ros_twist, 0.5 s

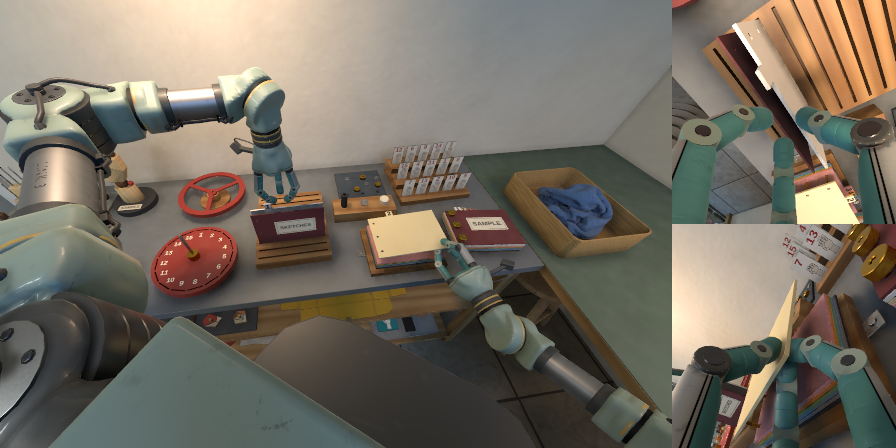R 585 -23 79, 68 73 3, -3 6 -100, 0, tips 0 -9 146, 6 4 145, -4 5 145. L 456 386 188, 0 0 -100, 80 60 0, 22, tips 0 19 147, 16 -9 146, -16 -9 147. Base. Head 28 48. Camera 95 38 624, 59 31 -75, 46 -89 0

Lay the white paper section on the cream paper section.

right_twist: {linear: {x: 0.000, y: 0.006, z: 0.009}, angular: {x: -0.09, y: -0.04, z: 0.00}}
right_gripper: {position: 0.034}
right_thumb: {thumb_x: 0.000, thumb_y: 0.000, thumb_z: 0.000}
right_index: {index_x: 0.000, index_y: 0.000, index_z: 0.000}
right_middle: {middle_x: 0.000, middle_y: 0.000, middle_z: 0.000}
left_twist: {linear: {x: 0.003, y: 0.001, z: -0.057}, angular: {x: 0.00, y: 0.00, z: 0.00}}
left_gripper: {position: 0.005}
left_thumb: {thumb_x: 0.000, thumb_y: -0.018, thumb_z: -0.008}
left_index: {index_x: -0.021, index_y: 0.012, index_z: -0.012}
left_middle: {middle_x: 0.024, middle_y: 0.014, middle_z: -0.013}
cmd_vel: {linear: {x: 0.000, y: 0.000}, angular: {z: 0.000}}
head: {pan: 0.00, tilt: 0.00}
